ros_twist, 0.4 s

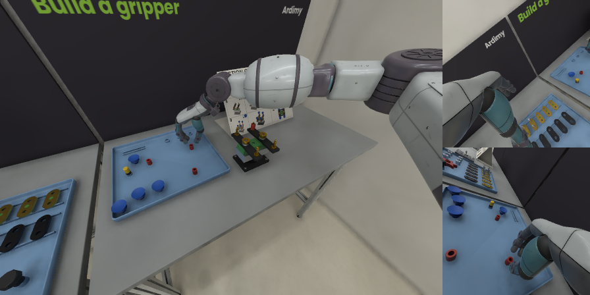R 743 -24 58, 2 4 -100, 40 91 5, 22, tips 21 37 153, 34 79 155, 10 79 155. L 506 547 357, 0 0 -100, -100 0 0, 119, tips 21 14 152, 30 -130 154, 6 -130 154. Base. Head -15 42. Camera 237 -22 446, 72 -19 -67, -26 -97 0

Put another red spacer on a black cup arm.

right_twist: {linear: {x: -0.004, y: 0.002, z: -0.014}, angular: {x: 0.00, y: 0.00, z: 0.01}}
right_gripper: {position: 0.022}
right_thumb: {thumb_x: 0.000, thumb_y: 0.000, thumb_z: 0.000}
right_index: {index_x: 0.000, index_y: 0.000, index_z: 0.000}
right_middle: {middle_x: 0.000, middle_y: 0.000, middle_z: 0.000}
left_twist: {linear: {x: 0.000, y: 0.000, z: 0.000}, angular: {x: 0.00, y: 0.00, z: 0.00}}
left_gripper: {position: 0.119}
left_thumb: {thumb_x: 0.000, thumb_y: 0.000, thumb_z: 0.000}
left_index: {index_x: 0.000, index_y: 0.000, index_z: 0.000}
left_middle: {middle_x: 0.000, middle_y: 0.000, middle_z: 0.000}
cmd_vel: {linear: {x: 0.000, y: 0.000}, angular: {z: 0.000}}
head: {pan: 0.00, tilt: 0.00}
